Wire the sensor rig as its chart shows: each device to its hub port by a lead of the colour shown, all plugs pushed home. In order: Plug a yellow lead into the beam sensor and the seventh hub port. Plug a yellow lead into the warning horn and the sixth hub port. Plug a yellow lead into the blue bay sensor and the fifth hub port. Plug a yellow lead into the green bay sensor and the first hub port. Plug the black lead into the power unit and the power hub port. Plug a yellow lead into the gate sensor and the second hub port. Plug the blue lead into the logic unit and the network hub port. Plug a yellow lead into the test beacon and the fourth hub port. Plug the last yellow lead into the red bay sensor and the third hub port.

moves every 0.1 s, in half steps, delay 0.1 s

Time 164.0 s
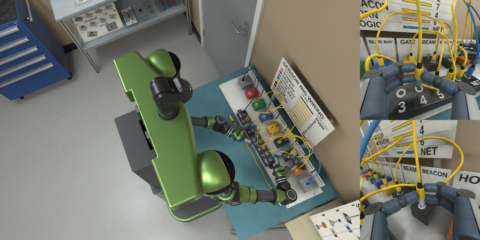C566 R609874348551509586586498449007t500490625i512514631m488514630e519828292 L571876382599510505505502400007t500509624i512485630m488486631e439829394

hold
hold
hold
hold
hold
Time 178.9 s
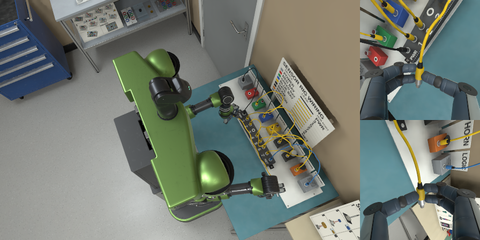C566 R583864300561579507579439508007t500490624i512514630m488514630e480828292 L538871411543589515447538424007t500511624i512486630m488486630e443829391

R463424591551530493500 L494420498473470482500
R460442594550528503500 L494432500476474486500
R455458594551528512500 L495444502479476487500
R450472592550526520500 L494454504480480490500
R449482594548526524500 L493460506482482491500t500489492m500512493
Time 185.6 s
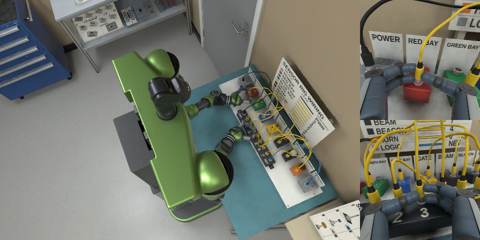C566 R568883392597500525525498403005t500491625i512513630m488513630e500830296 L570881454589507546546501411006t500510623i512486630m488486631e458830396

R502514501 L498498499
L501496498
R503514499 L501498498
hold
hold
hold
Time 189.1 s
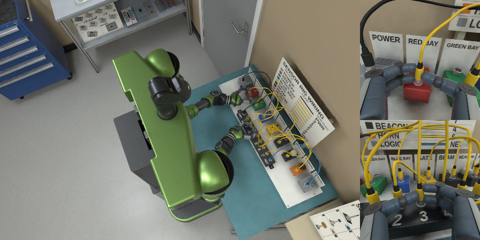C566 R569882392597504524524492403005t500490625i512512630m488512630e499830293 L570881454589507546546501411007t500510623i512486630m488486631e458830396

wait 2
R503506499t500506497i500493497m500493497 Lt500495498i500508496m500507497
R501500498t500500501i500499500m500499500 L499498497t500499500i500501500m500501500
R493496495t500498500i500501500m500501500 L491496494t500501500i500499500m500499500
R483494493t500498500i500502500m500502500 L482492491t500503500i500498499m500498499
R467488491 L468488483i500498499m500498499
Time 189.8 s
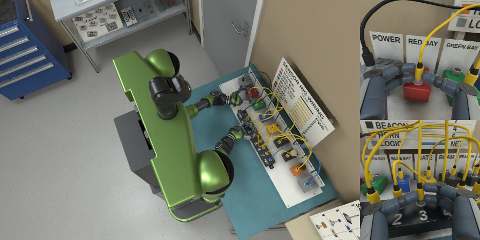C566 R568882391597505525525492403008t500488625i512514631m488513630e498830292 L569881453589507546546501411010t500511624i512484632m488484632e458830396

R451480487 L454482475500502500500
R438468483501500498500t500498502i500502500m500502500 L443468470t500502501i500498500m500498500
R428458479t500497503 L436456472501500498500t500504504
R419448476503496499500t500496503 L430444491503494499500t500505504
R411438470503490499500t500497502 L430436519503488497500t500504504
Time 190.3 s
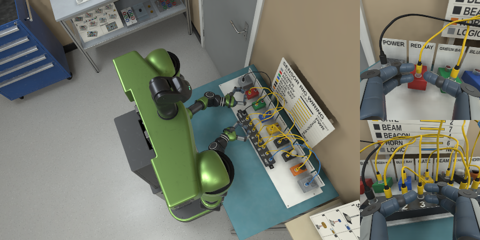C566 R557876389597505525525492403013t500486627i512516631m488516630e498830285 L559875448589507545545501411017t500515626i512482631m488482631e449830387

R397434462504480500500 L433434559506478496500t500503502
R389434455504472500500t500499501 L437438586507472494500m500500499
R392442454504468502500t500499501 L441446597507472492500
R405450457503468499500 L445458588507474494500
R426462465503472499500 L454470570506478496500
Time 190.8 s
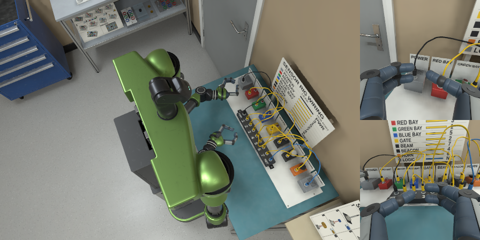C566 R535863381591505540540495409016t500483629i512516631m488516630e502826266 L545862463581502558558502419020t500519629i512482631m488482630e445828378

R443472475503478499500 L464478552505482498500
R465484486 L477488530
L488494514
hold
hold
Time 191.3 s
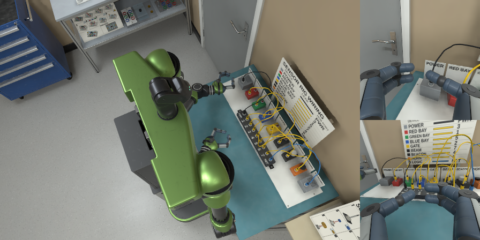C566 R526859377586504551551496414016t500483630i512516631m488516630e509823257 L539859471575500566566504425020t500519629i512482631m488482630e447828377

hold
hold
Rt500492500i500508500m500509501 L486498514500494500500t500509500i500491500m500491500
Rt500486500i500514500m500515501 L467498532500488500500t500513500i500488500m500488500
Rm500513500 L441498556500480500500
L419500571500472500500t500505500
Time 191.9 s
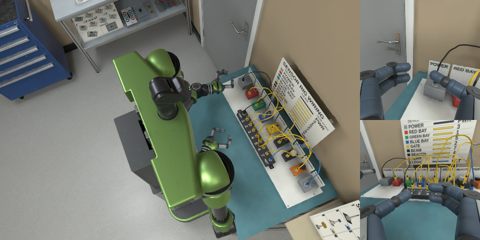C566 R526859377586504551551496414035t500473630i512525631m488526631e509823257 L536859475573500569569504428038t500529629i512473631m488473630e447828377

L404500577500468500500
Rt500499500 L397500577500466500500
L404500567500468500500
L415498556500472500500
L434498544501478498500
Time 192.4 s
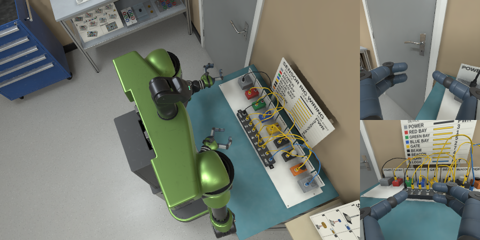C566 R526859377586504551551496414045t500469630i512530631m488531631e509823257 L516859490556500583583504444044t500531629i512470631m488470630e452828375

L451498534501484498500
L470500520
hold
hold
hold
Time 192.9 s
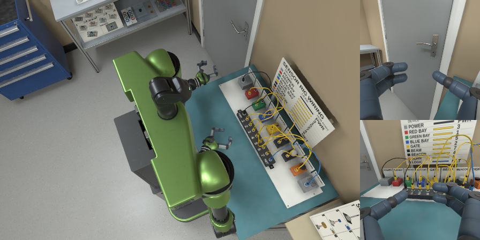C566 R526859377586504551551496414045t500469630i512530631m488531631e509823257 L508859496549499587587503451044t500531629i512470631m488470630e454828376

hold
hold
hold
hold
hold
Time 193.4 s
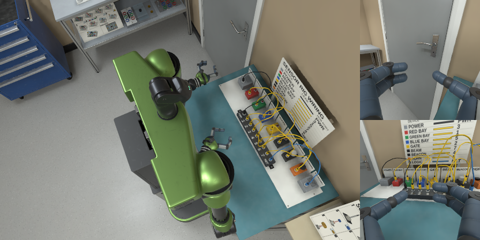C566 R526859377586504551551496414045t500469630i512530631m488531631e509823257 L508859496549499587587503452044t500531629i512470631m488470630e454828376

hold
hold
hold
hold
hold
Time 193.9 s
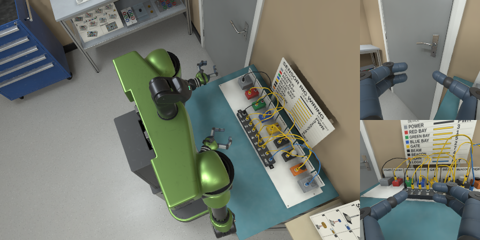C566 R526859377586504551551496414045t500469630i512530631m488531631e509823257 L508859496549499587587503452044t500531629i512470631m488470630e454828376

done
